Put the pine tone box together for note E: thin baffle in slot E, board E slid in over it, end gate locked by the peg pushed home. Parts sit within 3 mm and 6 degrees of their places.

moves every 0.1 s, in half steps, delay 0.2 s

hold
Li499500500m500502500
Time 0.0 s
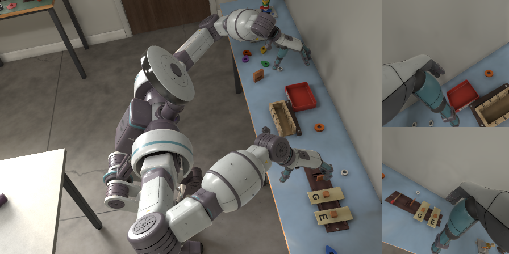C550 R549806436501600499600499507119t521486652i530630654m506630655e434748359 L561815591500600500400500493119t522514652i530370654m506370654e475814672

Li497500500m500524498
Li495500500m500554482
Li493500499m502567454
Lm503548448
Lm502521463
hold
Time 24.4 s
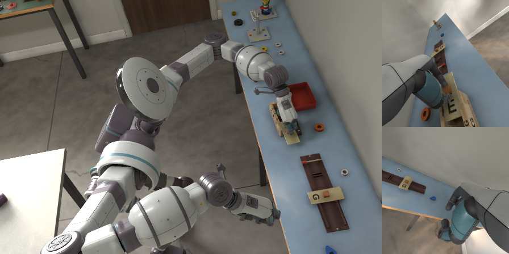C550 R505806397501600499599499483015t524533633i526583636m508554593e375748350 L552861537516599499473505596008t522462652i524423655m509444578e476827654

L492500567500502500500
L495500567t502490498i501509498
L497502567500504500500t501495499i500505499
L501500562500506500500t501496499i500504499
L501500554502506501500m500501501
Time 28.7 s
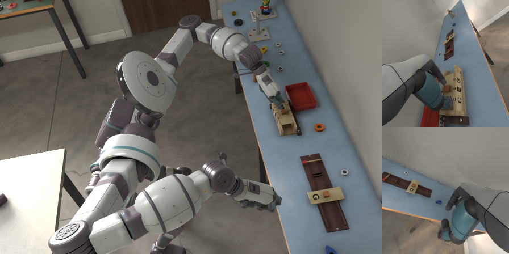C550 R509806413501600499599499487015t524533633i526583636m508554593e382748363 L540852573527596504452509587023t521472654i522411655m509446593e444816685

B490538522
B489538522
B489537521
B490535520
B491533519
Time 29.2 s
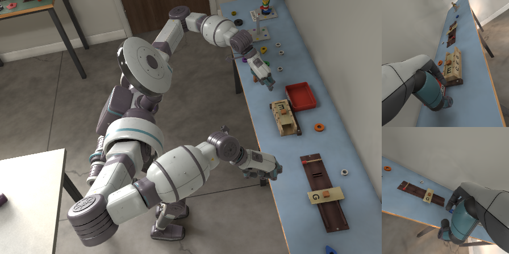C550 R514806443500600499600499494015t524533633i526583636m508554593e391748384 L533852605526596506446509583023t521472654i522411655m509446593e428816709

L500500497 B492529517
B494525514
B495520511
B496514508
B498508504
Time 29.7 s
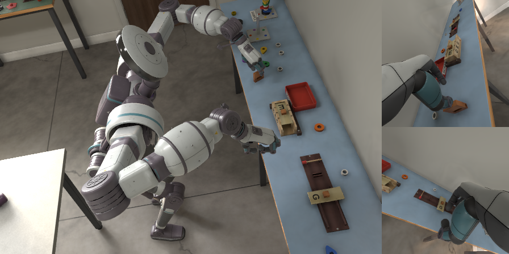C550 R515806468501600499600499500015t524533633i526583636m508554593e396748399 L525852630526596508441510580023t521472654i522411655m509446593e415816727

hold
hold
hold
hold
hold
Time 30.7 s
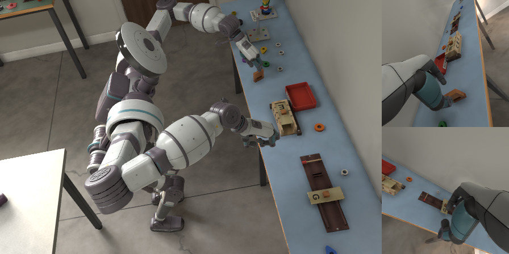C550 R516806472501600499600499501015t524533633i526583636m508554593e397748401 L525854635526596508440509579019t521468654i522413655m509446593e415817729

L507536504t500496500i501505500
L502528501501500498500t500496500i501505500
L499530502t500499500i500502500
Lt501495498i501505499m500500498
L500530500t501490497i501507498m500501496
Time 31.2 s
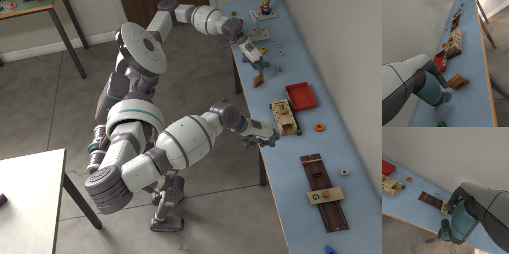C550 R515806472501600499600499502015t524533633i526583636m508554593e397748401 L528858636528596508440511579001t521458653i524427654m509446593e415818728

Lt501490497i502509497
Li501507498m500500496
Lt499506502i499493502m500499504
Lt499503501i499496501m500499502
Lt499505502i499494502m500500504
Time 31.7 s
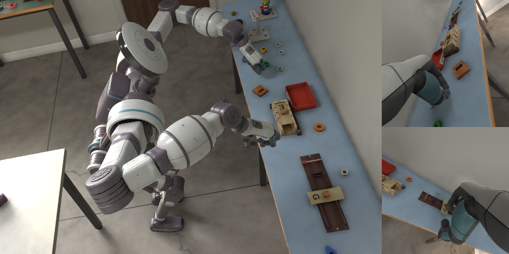C550 R516806472501600499600499501015t524533633i526583636m508554593e397748401 L528862636526596509440509579000t522451651i525434653m509446588e415819728

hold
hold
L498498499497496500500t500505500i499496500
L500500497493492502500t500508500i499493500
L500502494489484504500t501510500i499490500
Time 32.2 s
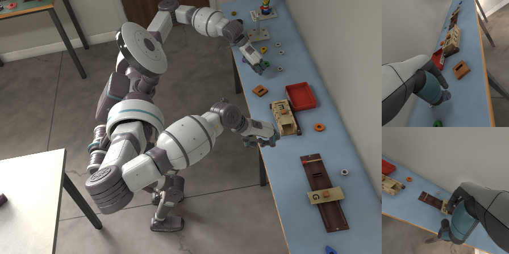C550 R516806472501600499600499502015t524533633i526583636m508554593e397748401 L528862636526596508439510579000t521457653i524427655m509446592e415819728

L499502492483478504500t500511500i498489500
L499502489480474504500t500511500i498489500
L499502489478472504500t500512500i499489500
L498502487476470506500t500512500i499489500
L496502489476468506500t500512500i499489500
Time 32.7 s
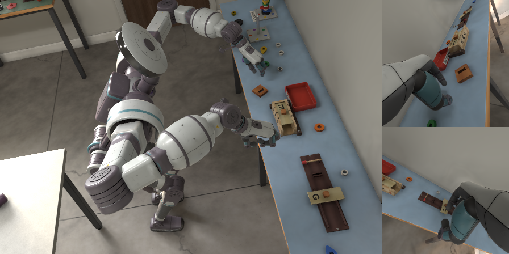C550 R516806472501600499600499502015t524533633i526583636m508554593e397748401 L528863634522597500427517566022t521471653i522412655m509446592e413819729

L496504489476468506500t500511500i499489500
L498502490476470503500t500510500i500490500
L498502487476470503500
L498502487478470504500
L498504487476468506500
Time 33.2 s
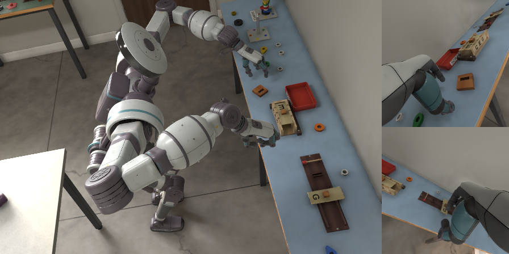C550 R516806472501600499600499502015t524533633i526583636m508554593e397748401 L527863630520597485412525540047t521488653i521395655m509446592e410819729

L498504487476468506500
L496504489476470506500
L496502489478470504500
L495504488478468504500e504502498
L496504486476468506500e506504500
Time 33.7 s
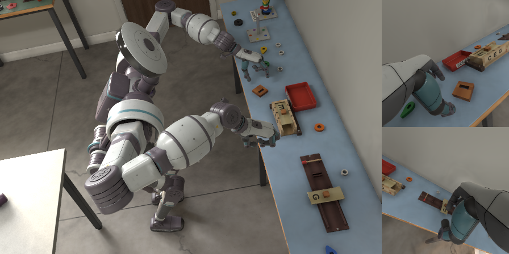C550 R516806472501600499600499502015t524533633i526583636m508554593e397748401 L526864627522593471404525509050t521490653i521394655m509446592e409821729

L498502487476470506500e505512497
L496504489476470506500e507516495
L495506488478468504500
L495506488478468504500
L496504486476470506500
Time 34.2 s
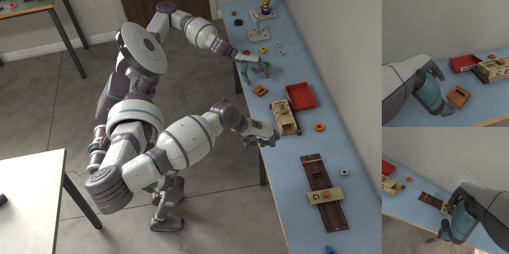C550 R516806472501600499600499501015t524533633i526583636m508554593e397748401 L526864623528587459405520477050t521490653i521394655m509446592e411823729

L496504486478470507500
L496504486479470506500
L496504486479472506500
L496504489483476504500
L497502492486480504500
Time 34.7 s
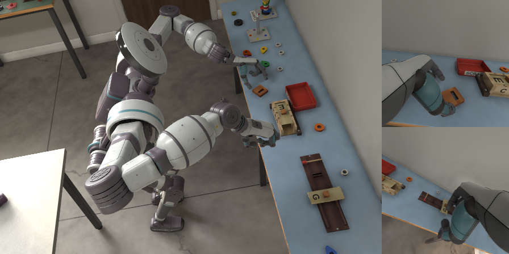C550 R516806472501600499600499501015t524533633i526583636m508554593e397748401 L525865620537579450414508450050t521490653i521394655m509446592e415830727

L497500495490486502500
L498502496493492502500
L500502497497496500500
hold
hold
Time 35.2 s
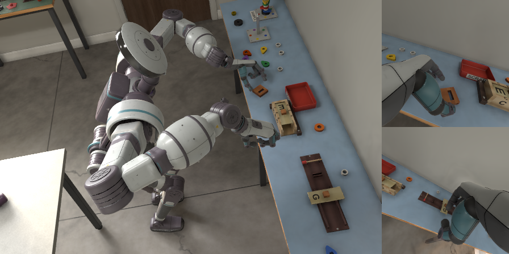C550 R516806472501600499600499502015t524533633i526583636m508554593e397748401 L525865618542574447421501438050t521490653i521394655m509446592e417834725

hold
L500510500
L501522498500498500500
L501534498
L503536500
L502532501502500501500
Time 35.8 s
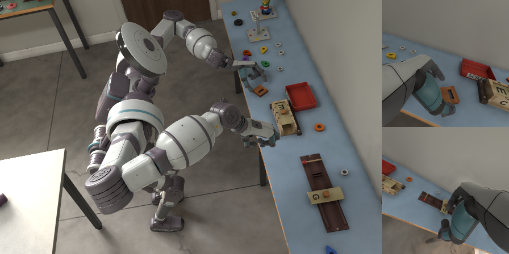C550 R516806472501600499600499501015t524533633i526583636m508554593e397748401 L525868617542574448422501437050t521490653i521394655m509446592e417836725

L500524500
hold
hold
hold
Lt499498500
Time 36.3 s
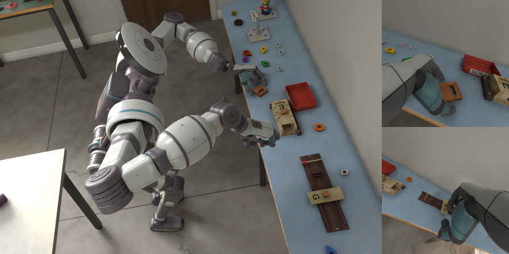C550 R516806472501600499600499502015t524533633i526583636m508554593e397748401 L525874618542575448422501437050t522490653i522394655m509446592e417838724

Lt499494500i499503500
Lt499491500i499507500
Lt499488500i499510500
Lt499490500i500510500
L498506499t499497500i500510500
L498506499499500502500t499498500i500505500
Lt499497500i500505500
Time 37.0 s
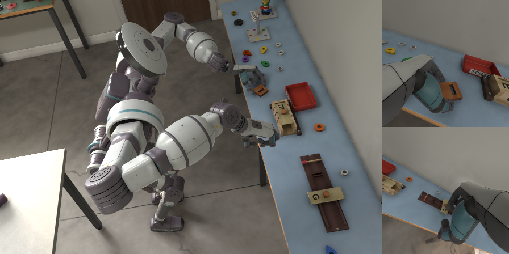C550 R516806472501600499600499502015t524533633i526583636m508554593e397748401 L525874618542575449422501437035t522479654i521402655m509446592e417838724

Lt499498499i500505499
Lt499494499i500508499m500500497
Lt500493499i501509499m500501496
Lt500492499i501509499
Lt500492499m500500496
Lm500500496
Lt499492499i500509499m500500496
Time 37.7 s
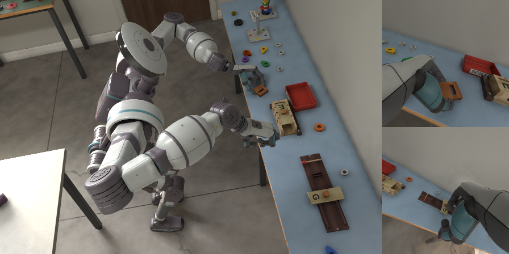C550 R516806472501600499600499502015t524533633i526583636m508554593e397748401 L525874618543574448422501437032t523478653i522405655m509447589e417838724

Lm500500496
hold
Lm500500496
L498498499e504490501
L498488499
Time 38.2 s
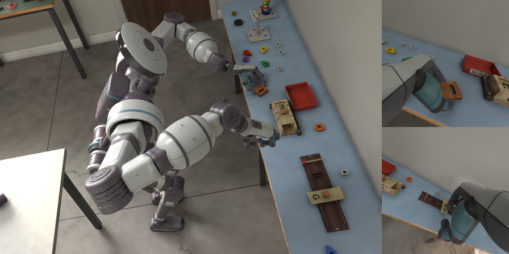C550 R516806472501600499600499501015t524533633i526583636m508554593e397748401 L525874618543574448422501437032t522478653i522405655m509446583e417838724

L501474498502502501500t500492499m500498498
L503466500509504502500
L506466502517508502500
L509470502526512504500
L510476504530516505500
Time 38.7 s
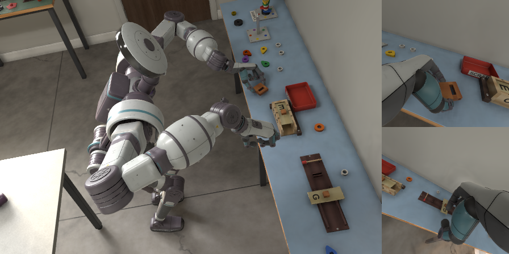C550 R516806472501600499600499501015t524533633i526583636m508554593e397748402 L525869618541577450421502439032t522478653i521406655m509445579e419835724

L511480502534516506500
L510484504534516506500
L510486501534516506500
L510490504536516505500
L510492501536518505500e541496483
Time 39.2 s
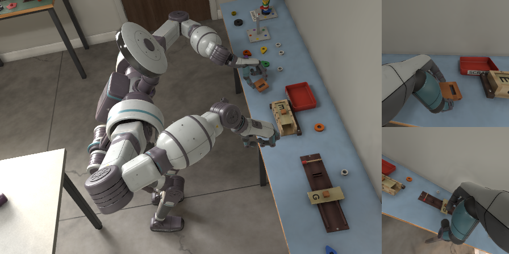C550 R516806472501600499600499501015t524533633i526583636m508554593e397748402 L527864619531590469413513452032t522478653i521406655m509444579e428835721

L510492501536518505500e540492485
L510492501534516506500
L509494502534516506500
L509496502534516506500
L509496502536516505500
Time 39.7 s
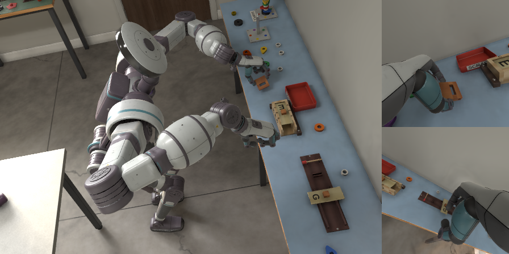C550 R516806472501600499600499501015t524533633i526583636m508554593e397748402 L529862621523597494407520471032t522478653i521406655m509444579e439835717

L510498501536516505500
L510498501534516506500
L507500501534516506500
L507498501534518506500e533488484
L507500501536518505500
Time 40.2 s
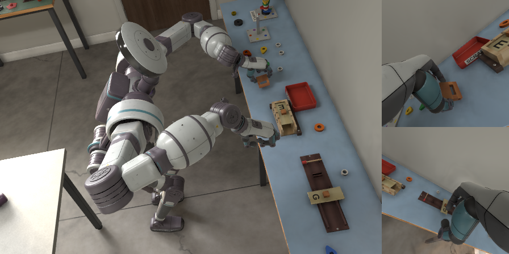C550 R516806472501600499600499501015t524533633i526583636m508554593e397748402 L531861622518596520403521491032t522478653i521406655m509444579e448834712

L509498502536516505500
L507502501534516506500
L507504501534516506500
L507504504534516506500
L507504504534516506500e522486490
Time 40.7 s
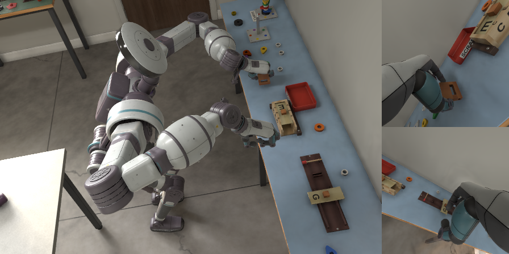C550 R516806472501600499600499501015t524533633i526583636m508554593e397748402 L533861624518587546402515511032t522478653i521406655m509444579e456832708

L506506502533516505500
L504508501530516505500
L504510501526512504500
L504510501519510503500t502492499
L502510501511506502500
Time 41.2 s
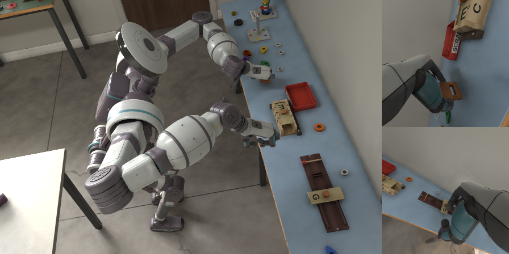C550 R516806472501600499600499501015t524533633i526583636m508554593e397748402 L535862626522572566404504528032t522478653i521406655m509444579e461830705

L500512500
L500512500
L500512500500500500500
L502510501
L500506500
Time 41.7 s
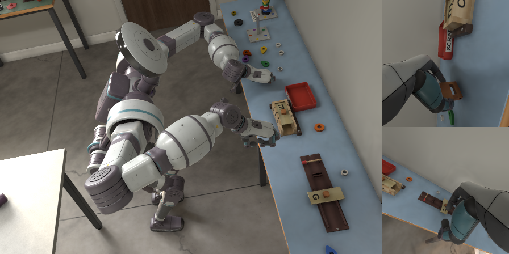C550 R516806472501600499600499502015t524533633i526583636m508554593e397748401 L535865626523567570405501531032t523478653i521406655m509444579e461831704

L500502500
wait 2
Lt500496500i501504500
Lt500499500i500501500
Lt500501500i500499500
hold
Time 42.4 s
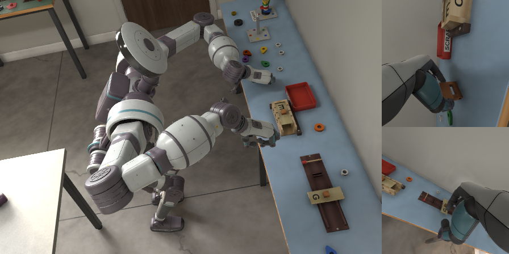C550 R516806472501600499600499502015t524533633i526583636m508554593e397748401 L535866626524567571405501531035t523479653i521404655m509444579e461832704

Lt500501500i500499500
Lt500501500i500499500
Lt500505500i500495500m500500501
Lt499507500i500493500m500501506
Lm500500507
Lm500500507
Lm500500507
Lt499501500m500501506
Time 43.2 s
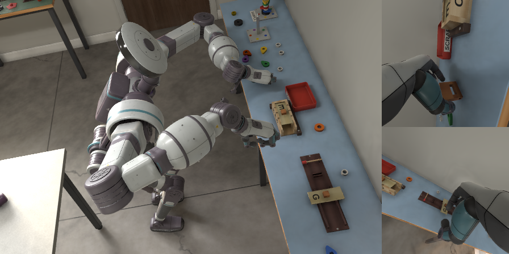C550 R516806472501600499600499502015t524533633i526583636m508554593e397748401 L535866626523567571405501531045t522486653i521397655m509445586e461832704

L500494500m500501505
L500482500
L500466500e506480500
L500452500e507474501
L500452500
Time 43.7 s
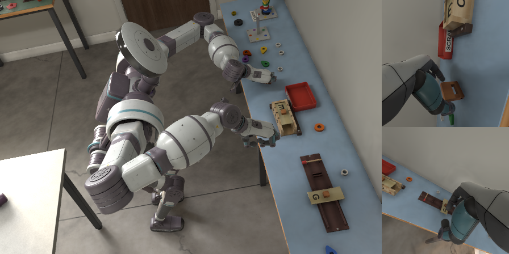C550 R516806472501600499600499502015t524533633i526583636m508554593e397748401 L535861626524567570405501531046t521487653i521397655m509446593e461830704

L500466500500502500500
L500482500500508503500
L500488503496514505500
L499492504493522508500
L498494506491528511500
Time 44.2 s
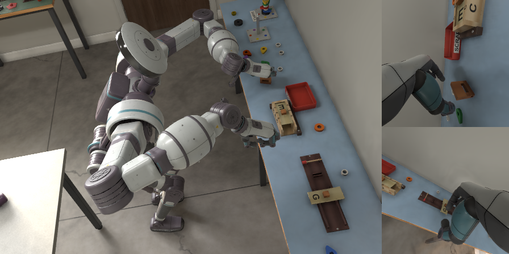C550 R516806472501600499600499502015t524533633i526583636m508554593e397748401 L536855626526568569407499536046t521487653i521397655m509446593e460826706

L498496506491534513500
L498496506489536512500
L499496507488536514500
L499496507488536514500e440474538
L501496508488536514500
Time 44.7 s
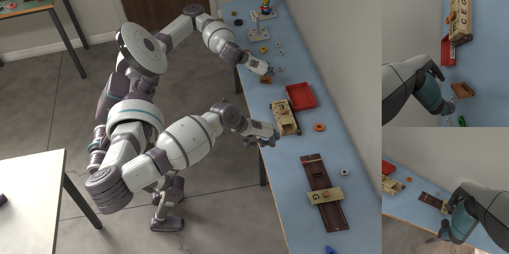C550 R516806472501600499600499502015t524533633i526583636m508554593e397748401 L535854627536576554421494561046t521487653i521397655m509446593e447822716

L499498507488536514500
L501498508488536514500
L501498508488536514500
L502498507488536514500
L502498507488534514500
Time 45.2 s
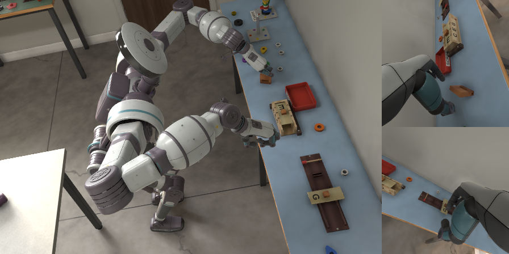C550 R516806472501600499600499502015t524533633i526583636m508554593e397749401 L535853627541584535444493583046t521487653i521397655m509446593e435817722

L502500507488534514500
L503500508490534515500
L503500508491536513500
L505498507489536512500e504496498
L505498507488534514500
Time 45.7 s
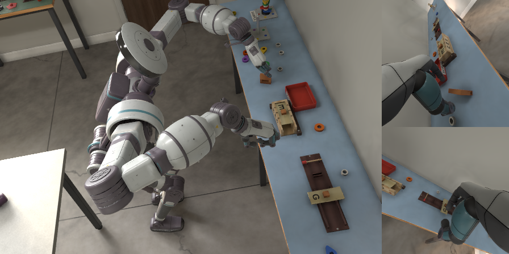C550 R516806472501600499600499501015t524533633i526583636m508554593e397748401 L536853628539591515473496596046t521487653i521397655m509446593e431816724

L505498507490534515500
L503500505491534513500
L503500505492534512500
L505500504492530512500
L503500503494522510500
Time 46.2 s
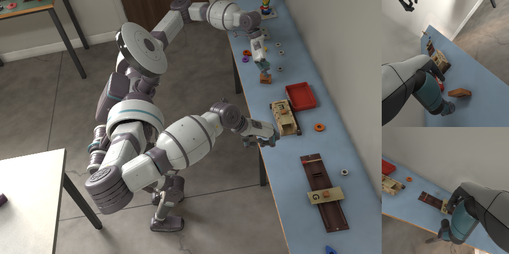C550 R516806472501600499600499502015t524533633i526583636m508554593e397748401 L536852629531595495503504600046t521487653i521397655m509446593e435818722

L503500503496516507500
L502500501498512506500
L502500501497510503500
hold
hold
